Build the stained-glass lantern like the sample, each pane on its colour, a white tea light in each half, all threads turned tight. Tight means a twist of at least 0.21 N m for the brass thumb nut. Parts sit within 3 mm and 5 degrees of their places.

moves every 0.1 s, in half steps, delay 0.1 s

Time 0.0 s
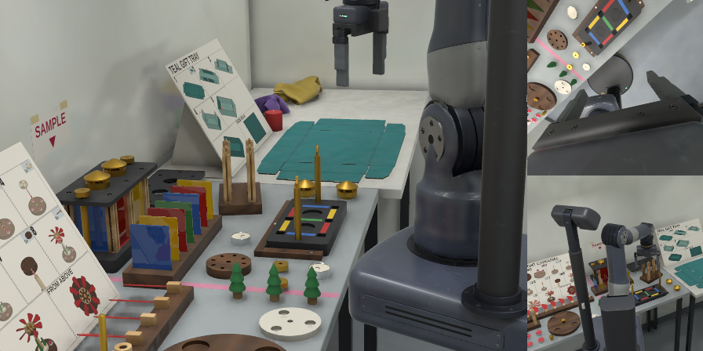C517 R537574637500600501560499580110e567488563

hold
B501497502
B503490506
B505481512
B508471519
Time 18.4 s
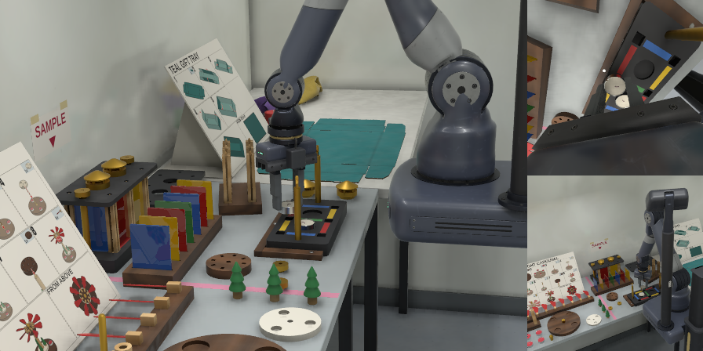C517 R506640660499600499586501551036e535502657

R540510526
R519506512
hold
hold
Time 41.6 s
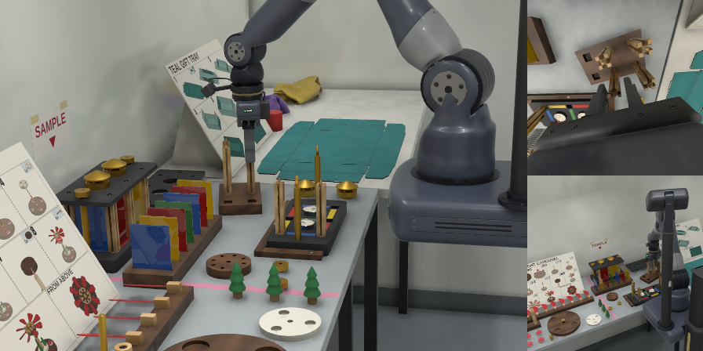C517 R485627702500600500495500600033e535506676

hold
hold
hold
hold
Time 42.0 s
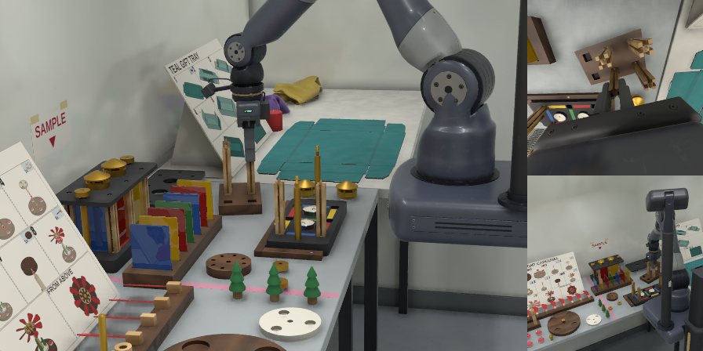C517 R485628702500600500495500600016e535506676

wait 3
R501482502
R502468499
R505464496
R509470490498502501500
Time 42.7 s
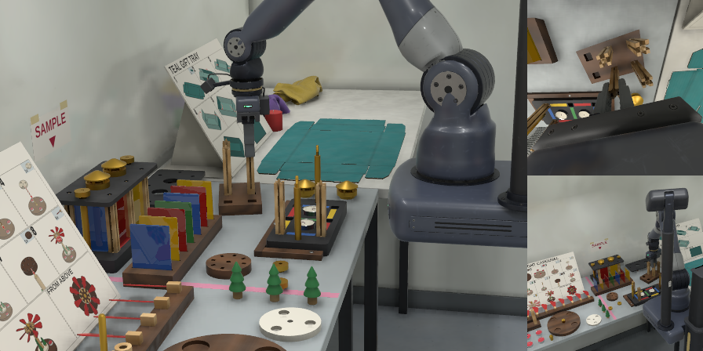C517 R485624702500600500495500600015e537504675

R524476474498506501500
R544486451500508500500
R562488427502512499500
R577490409500514500500
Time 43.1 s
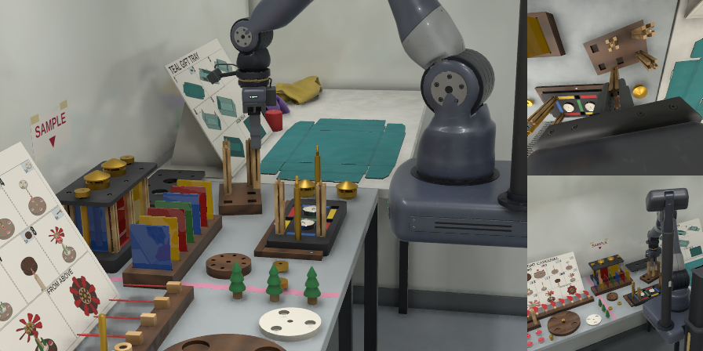C517 R489619696500600500499500600015e543500671

R582490405498516501500
R583492402500516500500
R583494402499516498500
R584496404497516499500
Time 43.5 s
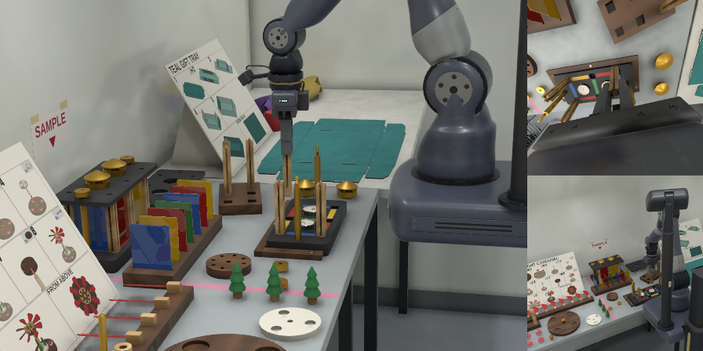C517 R506618675499600501510500599015e556492660

R568498421497514499500
R555502436499510498500
R534512459500506500500
R516520481498504501500
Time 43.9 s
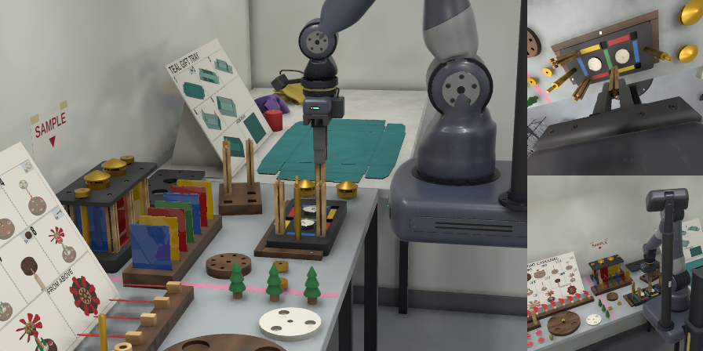C517 R521617657500600500520500598015e569489653

R505520496
R500514500
hold
hold
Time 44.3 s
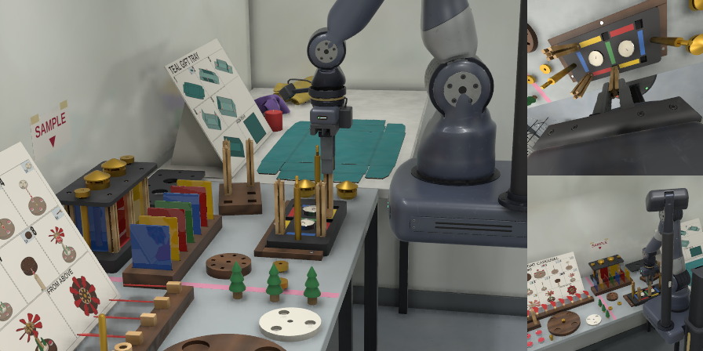C517 R523621655500600500522500598015e566490652

hold
R501502502
R499504503
R498506501
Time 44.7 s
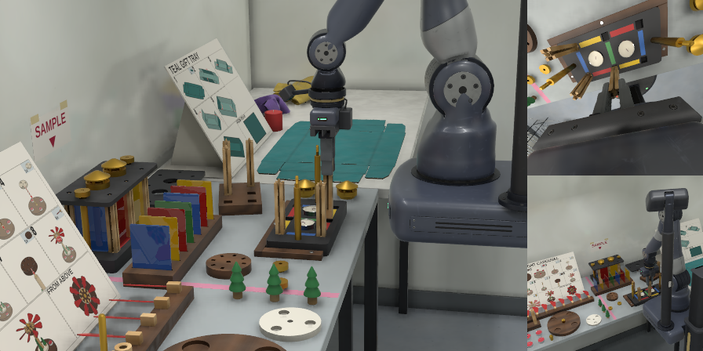C517 R523622655500600500522500598015e565490652

R500508500
R501510502
R501510502
R500510500
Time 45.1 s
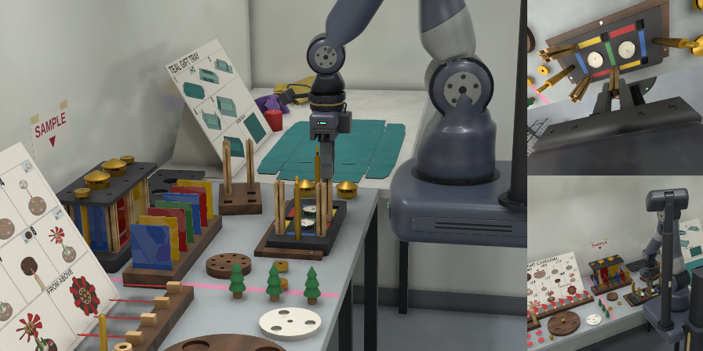C517 R523624655500600500522500598016e563490653

R500510500
R500510500
R501510502
R501510502
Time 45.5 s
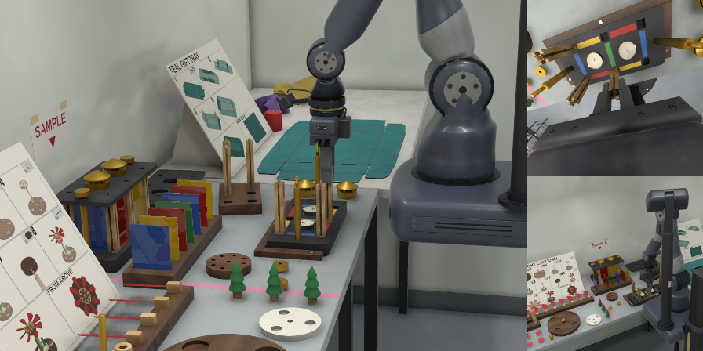C517 R523626655500600500522500598016e560491653

R500510500
R500508500
hold
hold
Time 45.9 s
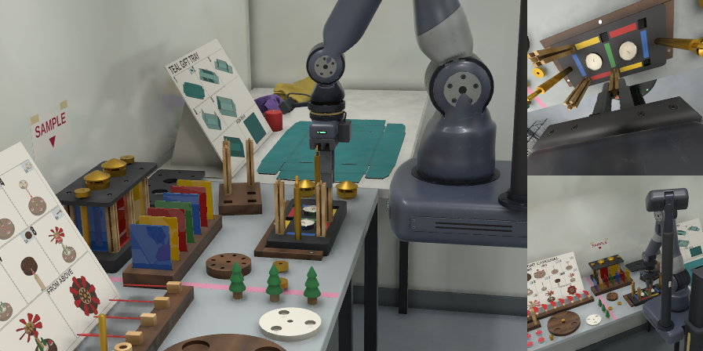C517 R523628655500600500522500598016e557492653

R503500501499502498515
hold
R500500500500500500500
hold
hold
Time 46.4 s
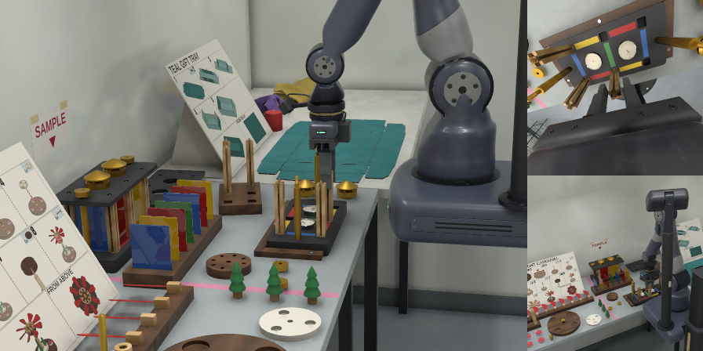C517 R523628655501600500523500597031e557492653

R501498502
hold
hold
hold
